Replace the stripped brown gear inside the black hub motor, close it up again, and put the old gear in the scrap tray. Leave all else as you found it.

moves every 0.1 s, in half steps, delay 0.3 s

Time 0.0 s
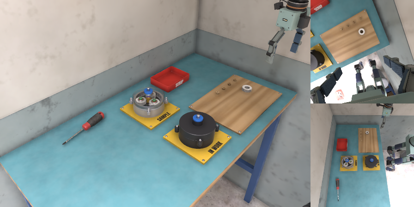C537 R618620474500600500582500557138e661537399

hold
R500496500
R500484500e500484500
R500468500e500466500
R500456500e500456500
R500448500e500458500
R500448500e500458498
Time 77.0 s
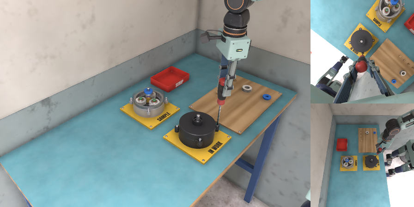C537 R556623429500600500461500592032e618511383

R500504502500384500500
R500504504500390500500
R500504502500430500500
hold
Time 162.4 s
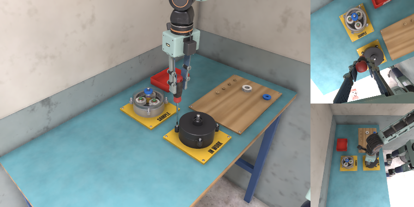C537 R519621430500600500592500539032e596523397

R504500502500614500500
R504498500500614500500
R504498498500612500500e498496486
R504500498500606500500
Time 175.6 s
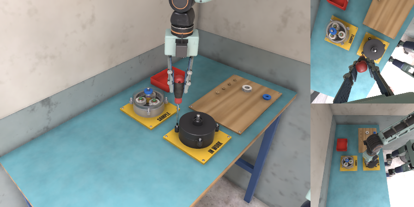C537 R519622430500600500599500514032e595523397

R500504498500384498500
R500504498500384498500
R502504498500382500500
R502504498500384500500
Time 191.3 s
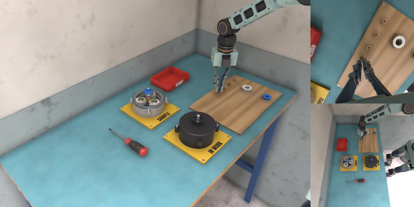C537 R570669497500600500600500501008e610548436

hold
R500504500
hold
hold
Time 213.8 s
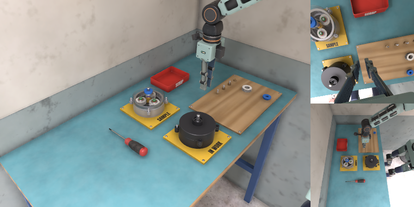C537 R546645465500600500558500582022e608532420

R433500415498458500500
R435502419498458500500
R437510423498460500500
R447520434500468500500
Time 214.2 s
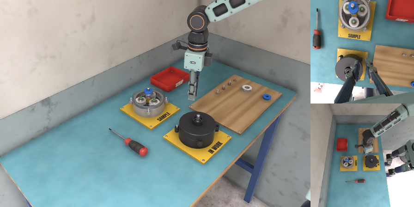C537 R531644447500600500529499596022e601532416

R464532456500478500500
R480542474500486502500
R492544492
R498540498
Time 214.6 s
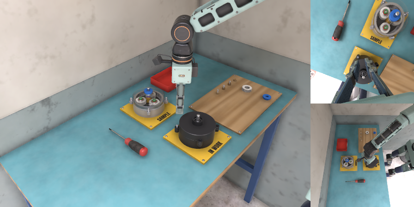C537 R519648431501600500502500600022e593535414

R500534500
R502528500500500500500
R502518500
R500512500500500500478
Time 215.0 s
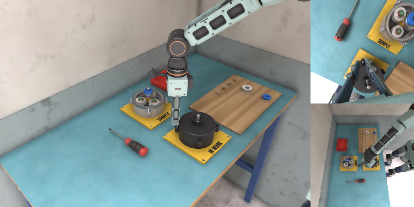C537 R517657429500600500498500600022e589539416

hold
hold
hold
hold
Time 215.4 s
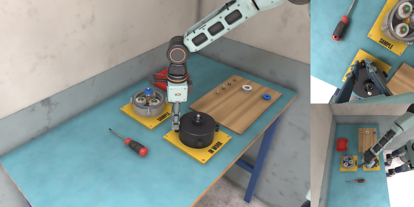C537 R517660429500600500498500600020e588540416

hold
hold
hold
R500496498
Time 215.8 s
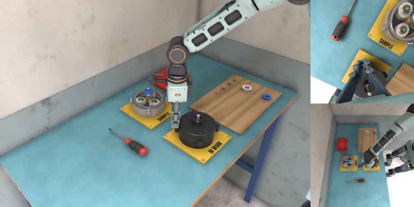C537 R517660429500600500498500600008e589540416

R500494498
Re506502506
R500498500
hold
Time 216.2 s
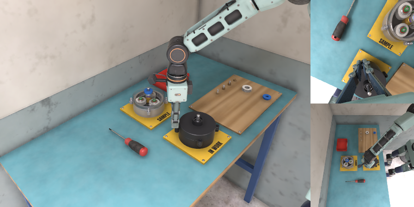C537 R517660429500600500498500600008e589540416

hold
hold
R500496500
R500492500
R500480500
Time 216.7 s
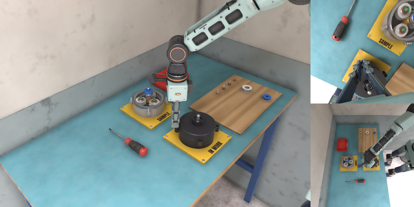C537 R517659429500600500498500600007e589540417

R500468500
R502460504
R508458512
R524464532
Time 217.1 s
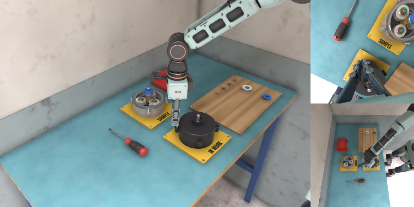C537 R517655429500600500498500600007e591539416

R540472552
R555482570
R561488577
R567492583
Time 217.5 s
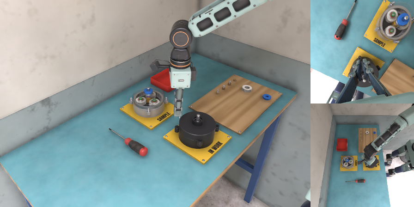C537 R522647436500600500498500600007e597535416

R567496585
R565500581e542506530
R565504583
R567506583
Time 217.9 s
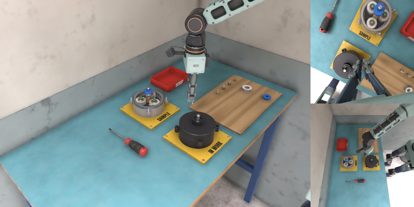C537 R536645453500600500498500600007e606533421

R565506583
R565510581
R565514583
R567518585
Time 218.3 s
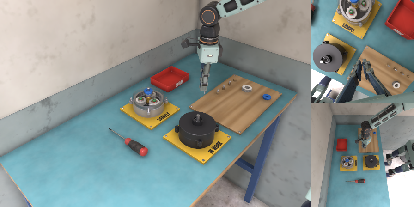C537 R550646471500600500498500600007e615536427

R565520581
R565522581
R563522581e528542536
R563524581
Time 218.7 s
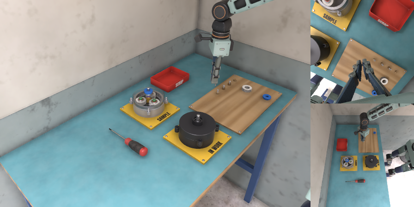C537 R564650489500600499498501600007e621542434

R565526583
R563526581
R563526579
R559530573
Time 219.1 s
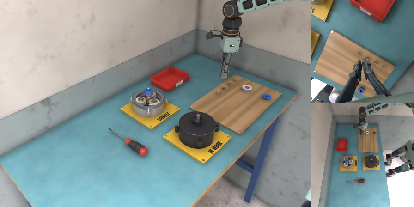C537 R578655507500600499498501600007e626552442

R549532564
R530530542502500498500
R516522520
R504512508
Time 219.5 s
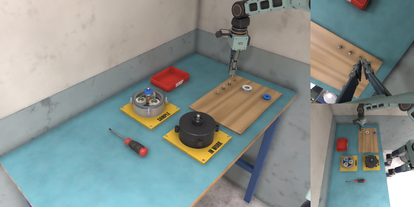C537 R590662523500600499498501600007e628565448

hold
hold
hold
hold
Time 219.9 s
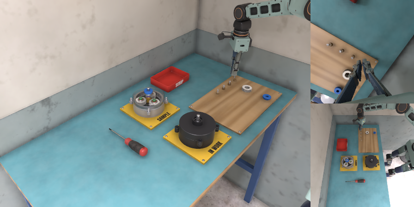C537 R593665526500600500498500600007e628568450

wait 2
R502500500
R504500500
R506500500
R506502500
R506506500
R504510500
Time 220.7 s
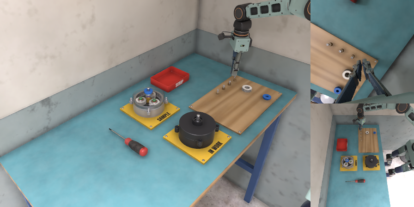C537 R593665526500600500498500600007e628568450

R502512502
R500512502
R500510500
R500506500
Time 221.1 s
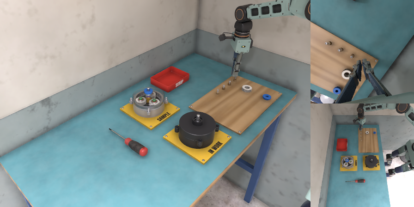C537 R594667526500600500498500600007e629569450

hold
hold
hold
R500502500
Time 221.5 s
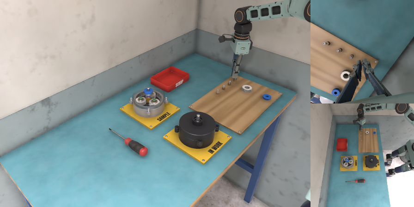C537 R594668526500600500498500600007e629570450

R500504500
R500506500
R500506500
R500506500
R500504500
hold
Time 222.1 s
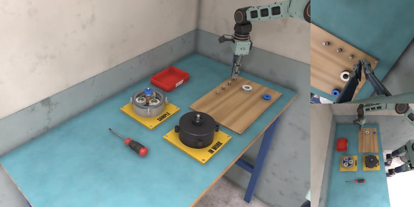C537 R594669526500600500498500600007e629570450

hold
R500502500500500500514
hold
hold
hold
